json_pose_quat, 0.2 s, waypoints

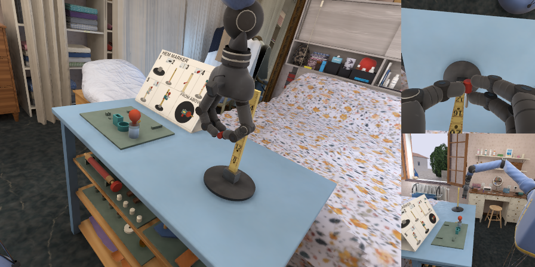R 797 -229 181, 10 5 -99, -38 92 1, 6, tips 0 -16 158, 15 14 160, -15 11 160. Base. Camera 487 -648 422, 46 78 -43, 89 -43 18
{"arm": {"position": [0.797, -0.229, 0.181], "rotation": [0.054, -0.193, 0.979, 0.017], "gripper": 0.006, "thumb": [0.000, -0.016, 0.158], "index": [0.015, 0.014, 0.160], "middle": [-0.015, 0.011, 0.160]}, "base": [0.000, 0.000, 0.000]}

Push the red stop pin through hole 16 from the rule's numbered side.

{"arm": {"position": [0.818, -0.234, 0.167], "rotation": [0.056, -0.189, 0.980, 0.012], "gripper": 0.000, "thumb": [0.000, -0.013, 0.156], "index": [0.015, 0.009, 0.157], "middle": [-0.015, 0.009, 0.159]}}
